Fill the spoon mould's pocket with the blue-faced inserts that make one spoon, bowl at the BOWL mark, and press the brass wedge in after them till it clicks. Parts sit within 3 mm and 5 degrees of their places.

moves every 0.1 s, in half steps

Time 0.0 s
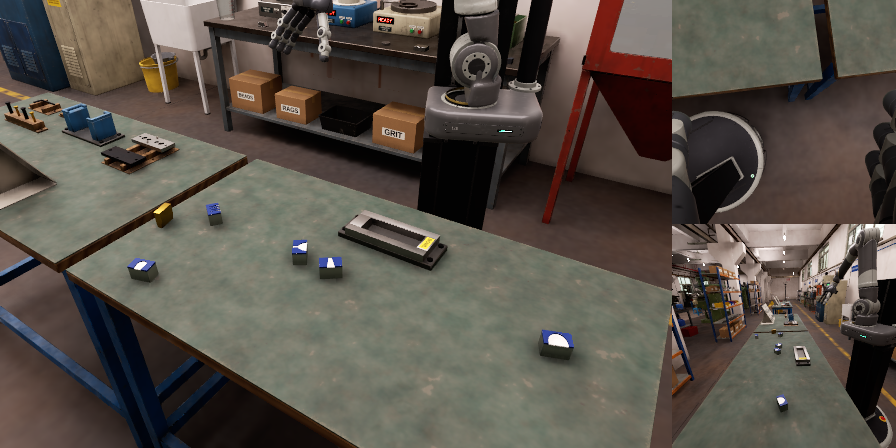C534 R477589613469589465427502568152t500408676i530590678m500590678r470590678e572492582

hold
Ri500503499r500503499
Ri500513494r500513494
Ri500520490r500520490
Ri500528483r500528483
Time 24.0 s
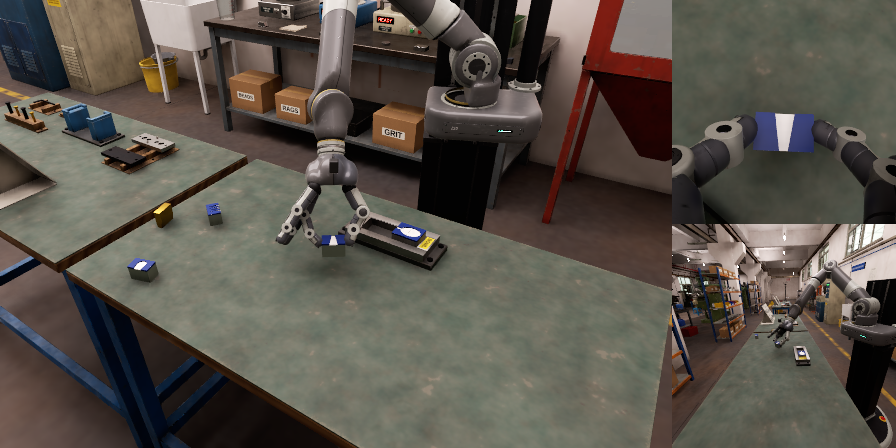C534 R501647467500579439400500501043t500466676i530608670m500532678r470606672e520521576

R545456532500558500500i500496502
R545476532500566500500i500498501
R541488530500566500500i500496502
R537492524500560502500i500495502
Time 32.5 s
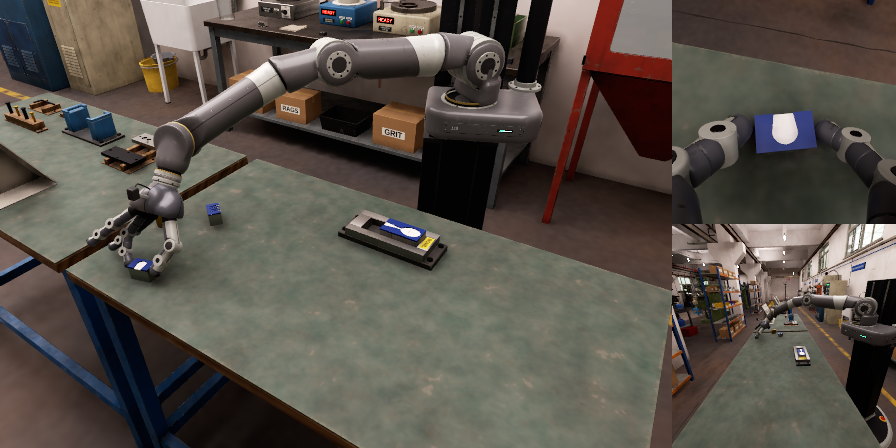C534 R395662463473575440409500541051t500461676i530625657m500536678r470622660e500578542

Rt500505500m500494500
Rt500505500m500500499
Rt500506499i500499501m500490498r500502498
Rt500514496i500493506m500476493r500499501
R500496500t500522492m500463486r500495504
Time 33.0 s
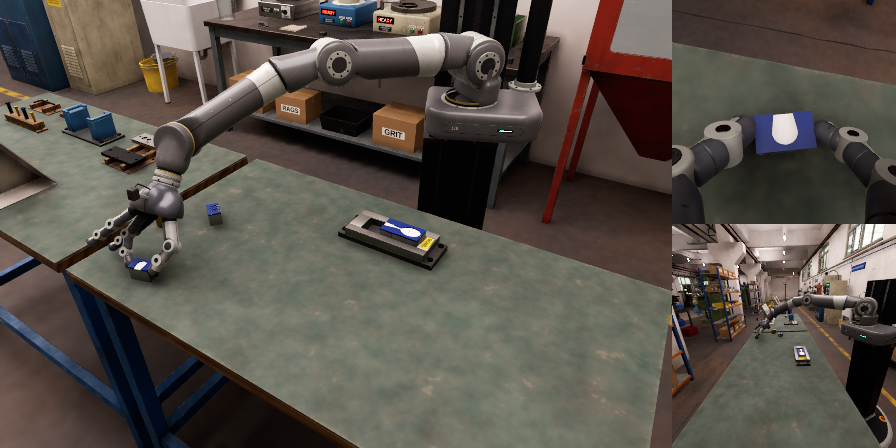C534 R395662463473575440409500541045t500465676i530623658m500533678r470621661e500579542

R502486500t500524492i500492506m500462485r500493506
R504470500t500525492i500492506m500462485r500492506
R514446503t500524492i500492506r500492506
R526430507i500492505r500493505
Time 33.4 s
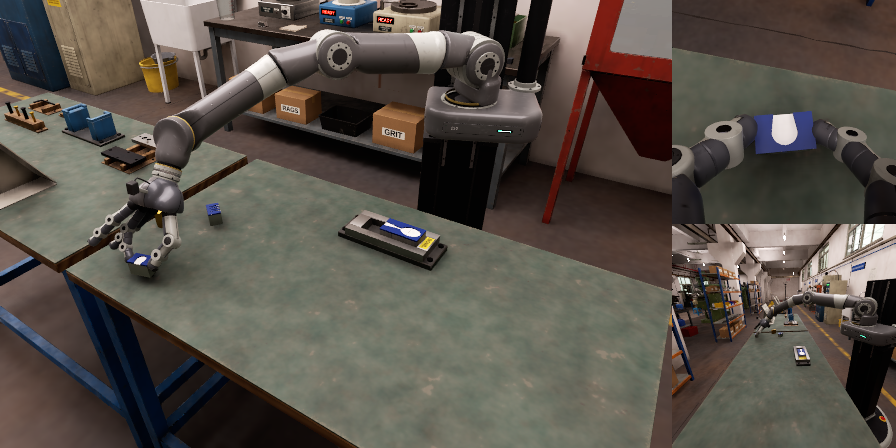C534 R396657463473575440409500541044t500466676i530613666m500533678r470612667e500571543

R547430512500498500500i500492505r500494504
R567440513500494500500i500492505r500498501
R589452518500488500500i500492505r500498501
R607462526502480498500i500492505r500497501
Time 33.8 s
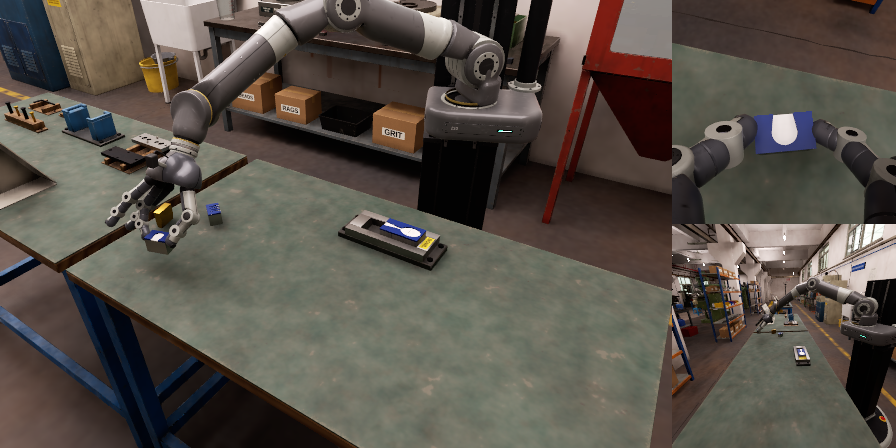C534 R408645466474575439408499539044t500466676i530605671m500533678r470607671e506547551

R619472529502474498500i500494503r500496502
R623482529500468498500r500495503
R625490531500464498500i500498501r500494503
R625494533500460498500i500497501
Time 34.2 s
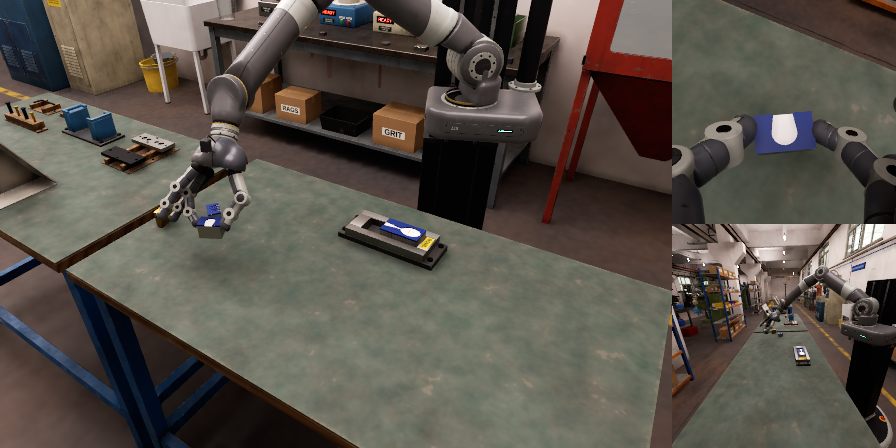C534 R434640472486575436402499520044t500466676i530597675m500533678r470602673e513531564

R625496533500458496500
R623496533500458496500r500497501
R624498535500456496500
R624498535500456496500r500497501
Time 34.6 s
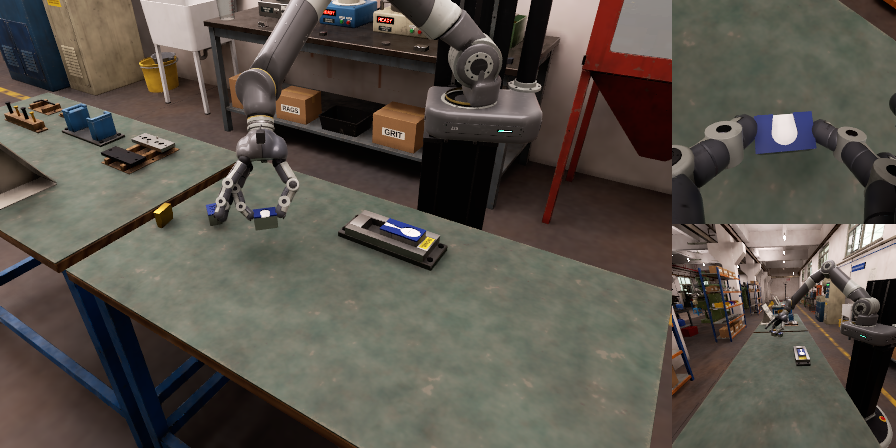C534 R463640480506576435401499489044t500466676i530595676m500533678r470597675e518523574

R624500535500454498500e517482529
R624500537500454498500e515484525
R624502539500452496500e515486517
R622504537502452496500e512488509
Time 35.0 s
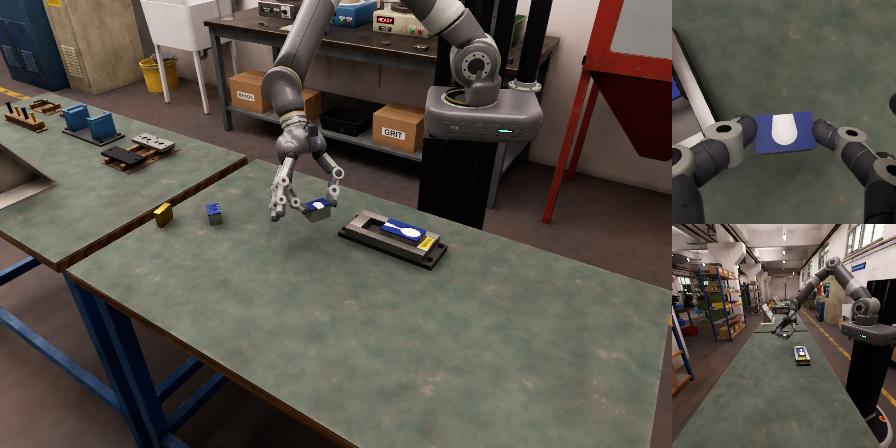C534 R494640489530576442412499453044t500466676i530595676m500533678r470595676e522518580

R616510535502454498500e508492506
R610518535500456498500e504496500
R589526530500466496500e494506496
R563532521502478496500e486514497
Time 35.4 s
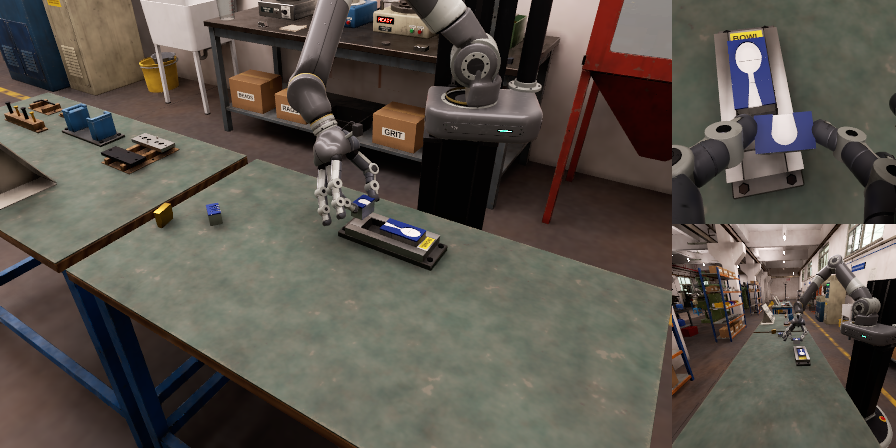C534 R518644497546576454430499428044t500466676i530595676m500533678r470595676e524517581

R537532512502488498500e482518497
R516526505e484516497
R504514502e490510498
Re498504498
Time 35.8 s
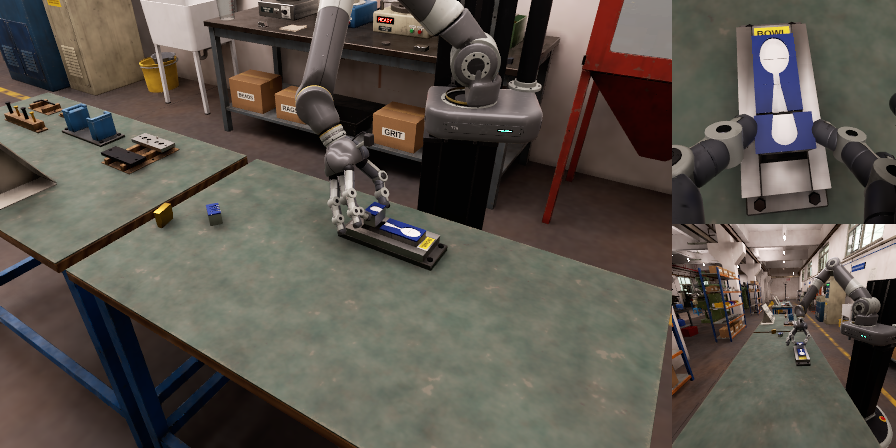C534 R523651499549576457434500425044t500466676i530595676m500533678r470595676e521520580

hold
hold
R504504498
R508510496
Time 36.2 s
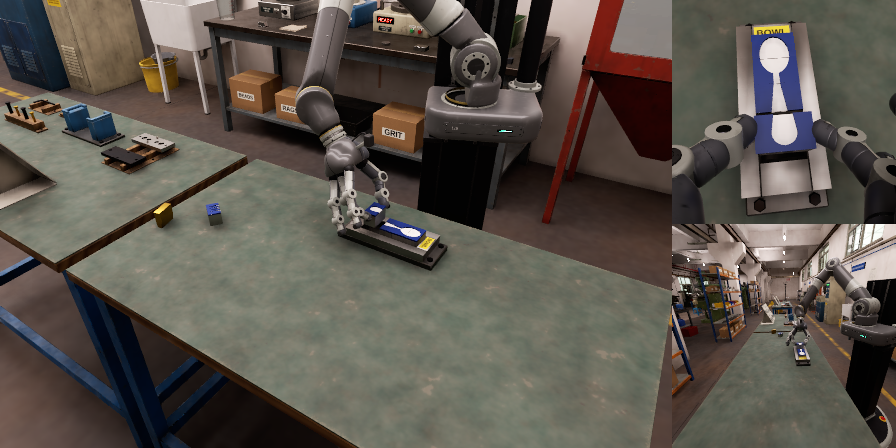C534 R524651499549576457434500425044t500466676i530595676m500533678r470595676e521520580

R510510496
R506508498498498500500
R504510500
R502510500500500500500
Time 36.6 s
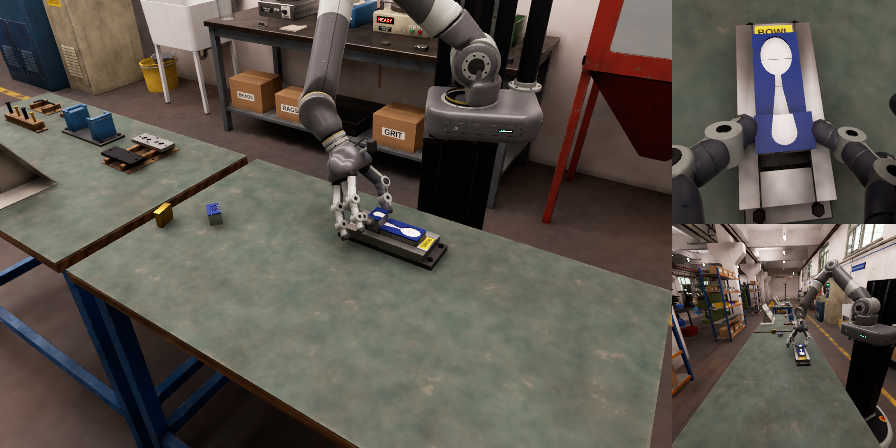C534 R525653498550575457435500424044t500466676i530595676m500533678r470595676e519522580

R502510498
R502510498
R502510500
R502510500
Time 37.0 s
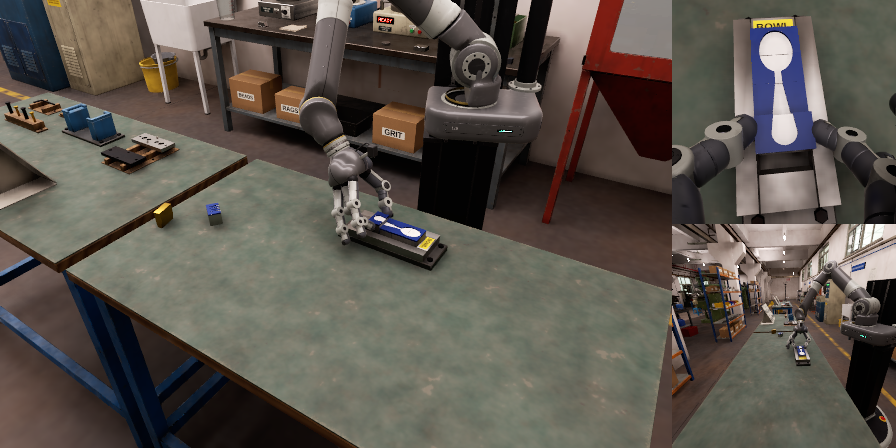C534 R525657498550575457435500424044t500466676i530595676m500533678r470595676e517524579

R502506500
R500502500
hold
hold
R502500500t500512497m500480495
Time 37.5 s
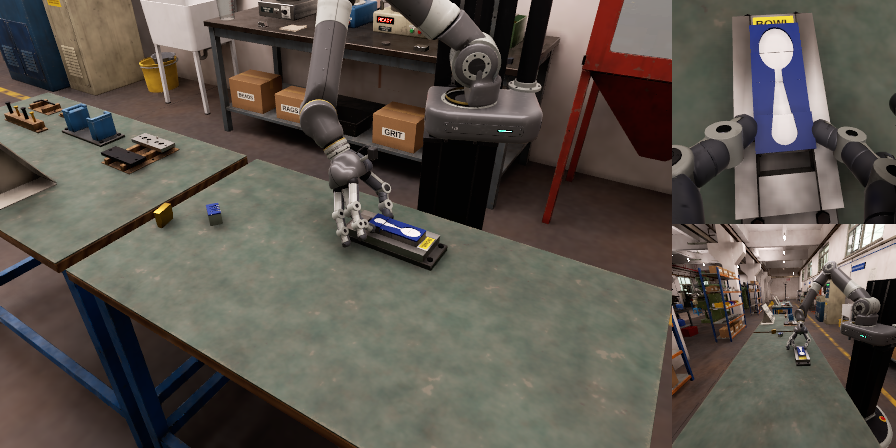C534 R526658498550575457435500424044t500466676i530595676m500533678r470595676e516525579

Rt500500499m500499500
R502498500t500498500m500501500
R502496500t500497500m500502500
R500486500t500497500m500503499
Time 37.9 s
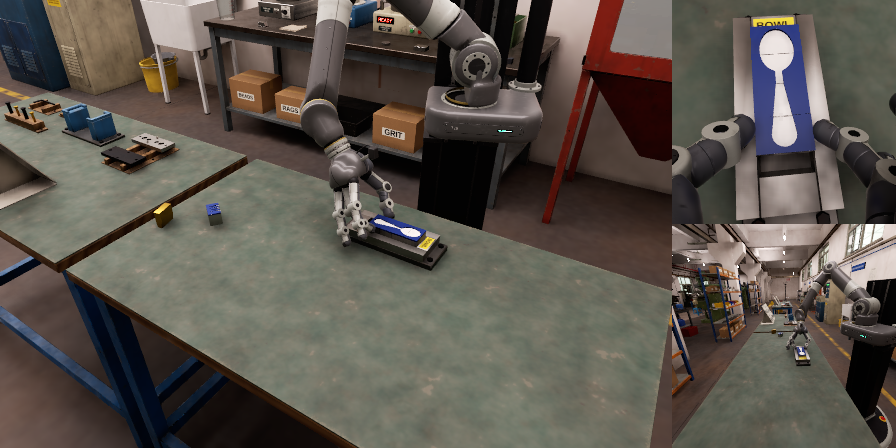C534 R526657498550575457435500424049t500463676i530595676m500536679r470595676e516525579

R494472502t500492500i500509496m500507499r500509496
R476454505500502500500t500485500i500519490m500515499r500517491
R454442508500506500500t500486500i500519489m500514500r500517490
R423444515500524500500i500515490r500516489
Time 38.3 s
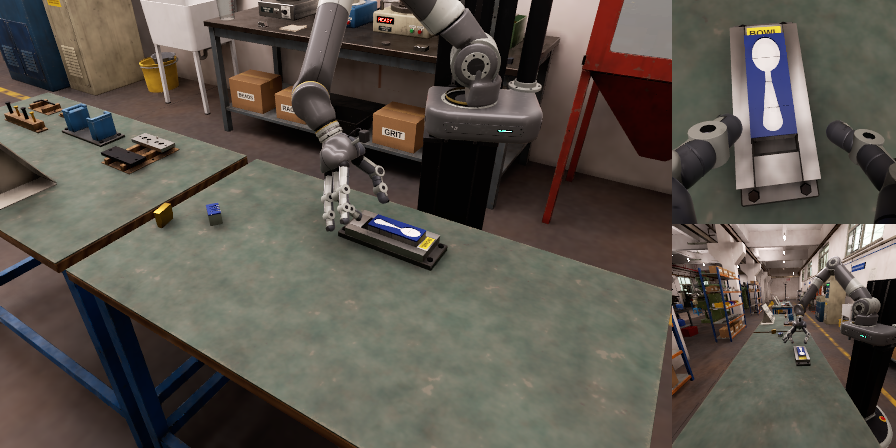C534 R518646499547576455431500427076t500450676i530613667m500549678r470611668e522519580

R397456520500542498500t500495500i500511492r500514489
R385470525500556500500i500510492r500511491
R387484523500564500500
R389490521500570500500t500499500r500504497
